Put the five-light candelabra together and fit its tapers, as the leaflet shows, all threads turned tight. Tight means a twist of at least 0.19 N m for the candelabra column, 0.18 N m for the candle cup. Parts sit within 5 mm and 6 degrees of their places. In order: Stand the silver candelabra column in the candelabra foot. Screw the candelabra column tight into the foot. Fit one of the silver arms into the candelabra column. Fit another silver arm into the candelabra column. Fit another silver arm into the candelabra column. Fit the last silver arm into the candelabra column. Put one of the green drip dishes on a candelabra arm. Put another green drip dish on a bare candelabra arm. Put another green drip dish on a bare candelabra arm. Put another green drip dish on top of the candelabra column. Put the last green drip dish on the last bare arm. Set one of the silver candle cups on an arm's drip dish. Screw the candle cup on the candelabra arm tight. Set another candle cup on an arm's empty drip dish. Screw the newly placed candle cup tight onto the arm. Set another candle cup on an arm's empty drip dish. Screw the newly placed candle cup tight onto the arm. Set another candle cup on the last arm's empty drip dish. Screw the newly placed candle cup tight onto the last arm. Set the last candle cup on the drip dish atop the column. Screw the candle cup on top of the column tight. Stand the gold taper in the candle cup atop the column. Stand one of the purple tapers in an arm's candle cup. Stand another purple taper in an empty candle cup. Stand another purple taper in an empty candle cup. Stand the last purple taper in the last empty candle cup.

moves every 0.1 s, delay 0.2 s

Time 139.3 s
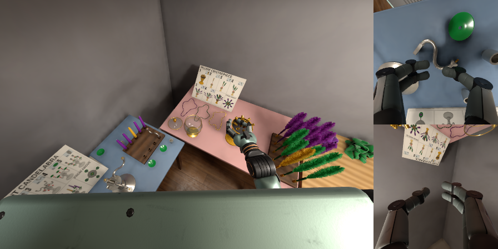C557 R558629334490525596402517485023t500480645i512520647m488520647e577620199 L393717233505600505434507425021t500520630i512481631m488481631e392592187

L503525502
L503521501
L502516501
L501512501
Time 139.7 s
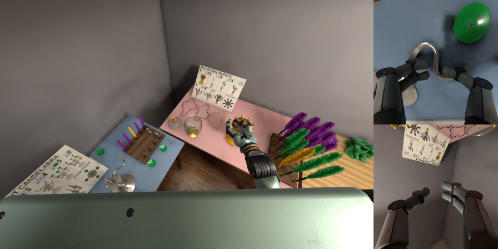C557 R558629334490525596402517485023t500480645i512520647m488520647e577620199 L394727234505600505433507426021t500520630i512481631m488481631e399601189

L501510501
L500506500
L500503500
hold
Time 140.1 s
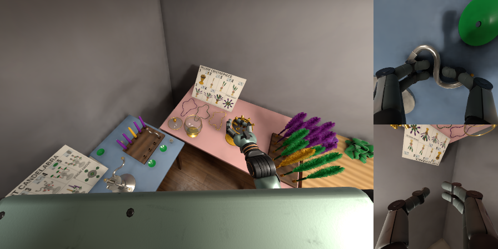C557 R558629334490525596402517485023t500480645i512520647m488520647e577620199 L394733234505600505433507426021t500520630i512481631m488481631e403606191

hold
L499501500
L498501500
L498501500499500501500t500501500
hold
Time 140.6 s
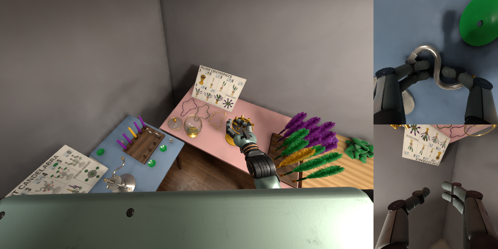C557 R558629334490525596402517485023t500480645i512520647m488520647e577620199 L394733235505600505433507426021t500519629i512481630m488481631e403607191

Li500499501
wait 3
Lt500502501
hold
hold
Li500498501
hold
hold
Lt500496501i500504501m500505500
L500500500t500495500i500504500
Li500505500m500505500
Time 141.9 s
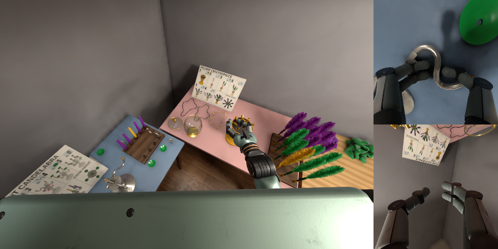C557 R558629334490525596402517485023t500480645i512520647m488520647e577620199 L394733235505600505433507426021t500520629i512482630m488481631e403607192

L500500500t500496500i500505500m500505500
Li500505500m500505500
Lt500497500i500505500m500505500
Lt500501499i500501499m500501499
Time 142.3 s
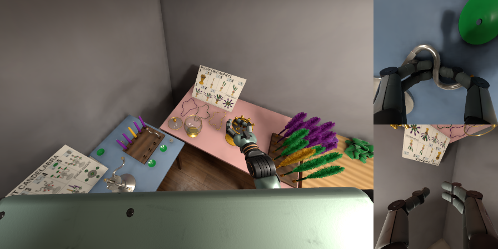C557 R558629334490525596402517485023t500480645i512520647m488520647e577620199 L394733234504600505433506426011t500515629i512486631m488487631e403607192

Lt500499498i500501498m500502498
Lt500498498i500501498
L500500500t500496499i500503499m500503499
Lt500497499
L501500500
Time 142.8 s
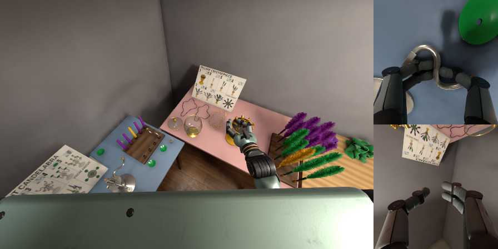C557 R558629334490525596402517485023t500480645i512520647m488520647e577620199 L394733234504600504433506426009t500514629i512488630m488489630e403607191

hold
hold
hold
hold
L500501500
hold
L500500500
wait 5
Lt500494497i500505497m500505497
Lt500490494i500509495m500509495
Lt500487492i500511494m500511493
hold
Lt500487493m500511494
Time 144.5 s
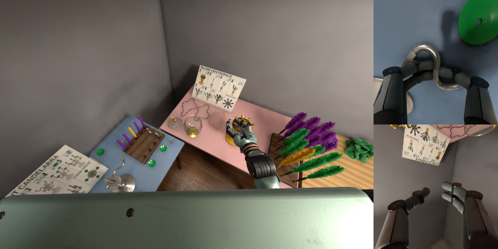C557 R558629334490525596402517485023t500480645i512520647m488520647e577620199 L393733234504600504433506426006t500513628i512490630m488490630e403607192

hold
Li500511494
hold
L501499501
L501495501
L501490500
L500485499
L500484500
L500484500
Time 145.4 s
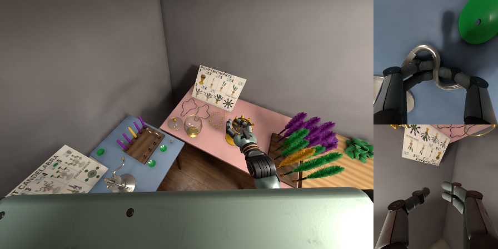C557 R558629334490525596402517485023t500480645i512520647m488520647e577620199 L394731234504600505433506426005t500512628i512490630m488490630e402606191

L500486500
L500489500
L501493501
L501496500
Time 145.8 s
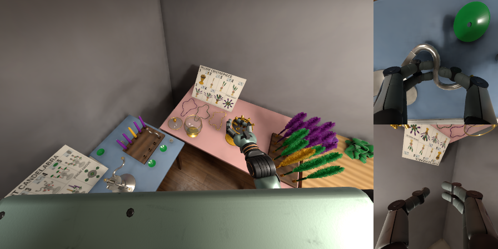C557 R558629334490525596402517485023t500480645i512520647m488520647e577620199 L393725234504600504433506426005t500512628i512490630m488490630e398601188

hold
hold
hold
hold
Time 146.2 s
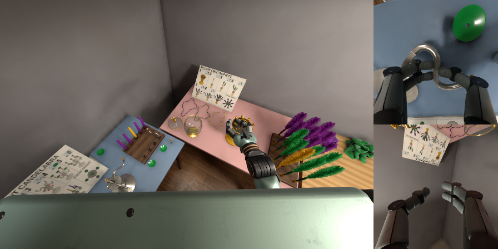C557 R558629334490525596402517485023t500480645i512520647m488520647e577620199 L394723234504600505433506426005t500512628i512490630m488490630e397599188

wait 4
L502494502499490495500
L504489504497480489500
L505484505494476486500
L507481506492476485500
L508478507490477484500
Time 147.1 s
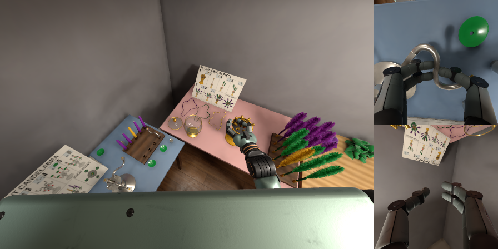C557 R558629334490525596402517485023t500480645i512520647m488520647e577620200 L395721235514599503448510415005t500512628i512490630m488490630e394597189

L509476508488478483500
L510472509485479481500
L512469511483480480500
L513462513480481477500
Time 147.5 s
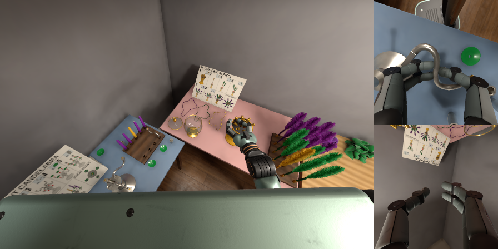C557 R558629334490525596402517485023t500480645i512520647m488520647e577620199 L399711238536593496481503402005t500512628i512490630m488490630e385592195

L513457513479482475500
L513451513479483472500
L512447512481484471500
L512444511484485470500
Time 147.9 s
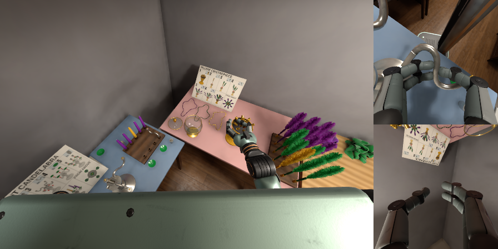C557 R558629334490525596402517485023t500480645i512520647m488520647e577620199 L405695243567573486505477403005t500512628i512490630m488490630e377589203

L511442509486486470500
L510441508489487472500
L509444507491489476500
L508452506491491479500
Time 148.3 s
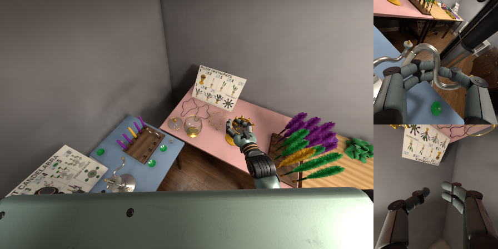C557 R558629334490525596402517485023t500480645i512520647m488520647e577620199 L410670248593536491510452413005t500512628i512490630m488490630e374587208

L507464504492494483500
L505479502495496490500t500488493m500512493
L503492500499499496500
hold
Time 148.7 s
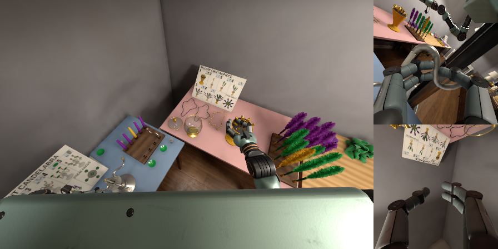C557 R558629334490525596402517485023t500480645i512520647m488520647e577620199 L412652250600509499505440420005t500512628i512490630m488490630e371581210

hold
hold
hold
hold
L502500499
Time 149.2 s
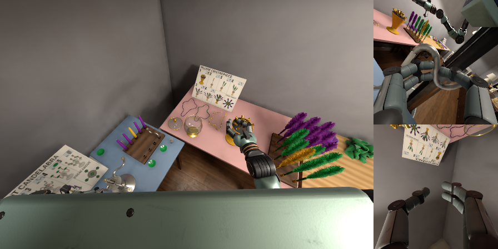C557 R558629334490525596402517485023t500480645i512520647m488520647e577620199 L413651250600507499504440420005t500512628i512490630m488490630e371581209

hold
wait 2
B498503496
B492513486
B484527473
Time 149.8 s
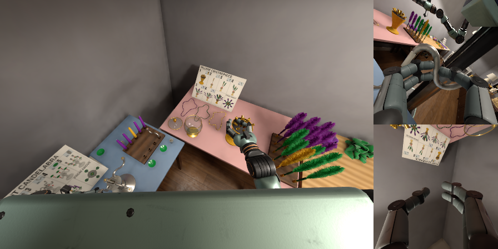C557 R558629334490525596402517485023t500480645i512520647m488520647e577620199 L413651250600507499504440420005t500512628i512490630m488490630e371581209

B477540460
B473547453
B473548452
L497500499 B476542457
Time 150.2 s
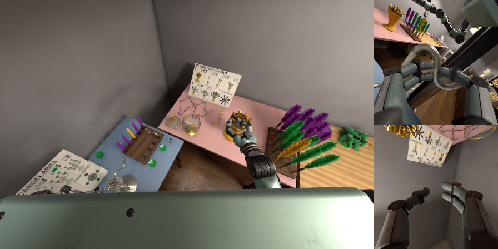C558 R557629333490525596402516485023t500480645i512520647m488520647e574619197 L412650249600508499504440420005t500512628i512490630m488490630e368581207

B480533465
B489519479
hold
hold
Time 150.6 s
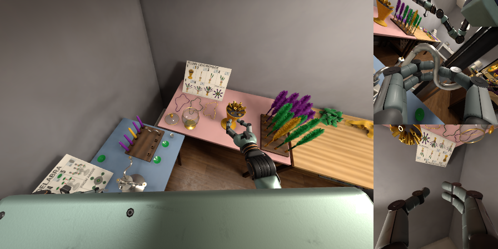C557 R559628334490525596403517486023t500480645i512520647m488520647e580620201 L414652251600506500503440420005t500512628i512490630m488490630e374581211

hold
hold
hold
hold
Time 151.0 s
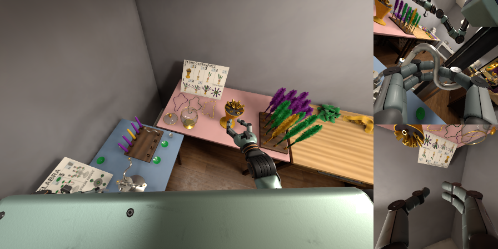C557 R558629334490525596402517485023t500480645i512520647m488520647e577619199 L413651250600507499504440420005t500512628i512490630m488490630e370581208

hold
hold
hold
hold
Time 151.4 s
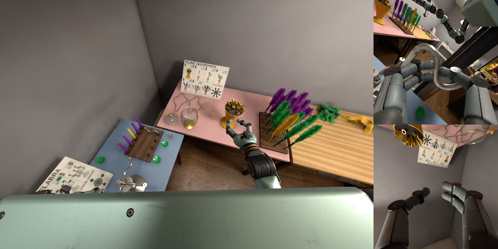C557 R559628334490525596403517486023t500480645i512520647m488520647e578620200 L413651250600507499504440420005t500512628i512490630m488490630e372581210

R501503500e499504500 L501503500e500504500
R500510499e499511500 L500510499e500511500
R500518499e500518500 L500518499e501519500
R501525500e499522499 L500524500e503527498
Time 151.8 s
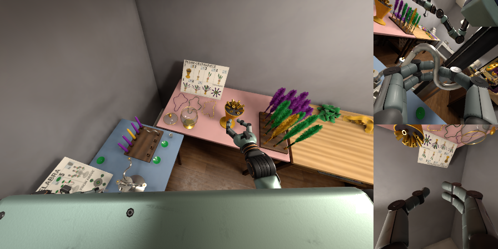C557 R558629334490525596402517485023t500480645i512520647m488520647e577620199 L412651250600507499504440420005t500512628i512490630m488490630e370581209

R501526500e498522500 L501525500e504529498
R502524500e499522500 L502524500e503526499
R502521500e500522500 L502521500e500522500
R501521500e500521500 L501520500e500521500
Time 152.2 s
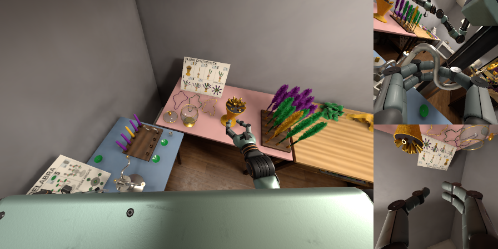C557 R558630334490525596402517485023t500480645i512520647m488520647e576621199 L413653250600507499504440420005t500512628i512490630m488490630e372585208

R501520500e500520500 L501519500e499519500
R501518500e500520500 L501518500e498517501
R501514500e502521501 L501514500e494510504
Re502513500 Le494503503
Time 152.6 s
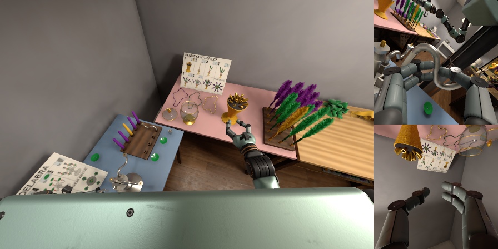C557 R558630334490525596402517486023t500480645i512520647m488520647e576620199 L413653250600507499504440420005t500512628i512490630m488490630e372584208

hold
hold
R501501499
hold
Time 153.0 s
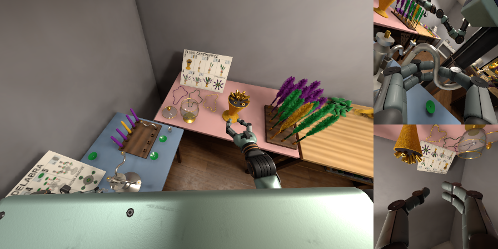C557 R558628334490525596402517486023t500480645i512520647m488520647e577620199 L413651250600507499504440420005t500512628i512490630m488490630e371581209

L501500501
L501505505
L501510509499499500500
L501511509
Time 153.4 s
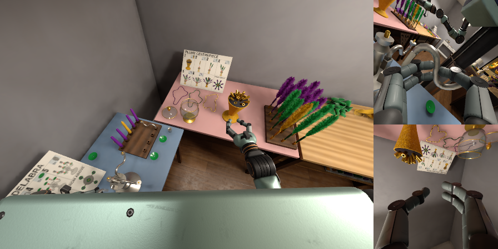C557 R558629334490525596403517485023t500480645i512520647m488520647e577620199 L413651250600507499504440420005t500512628i512490630m488490630e371581209

L502510507499499501500
L502507504
L501505503500499501500
hold
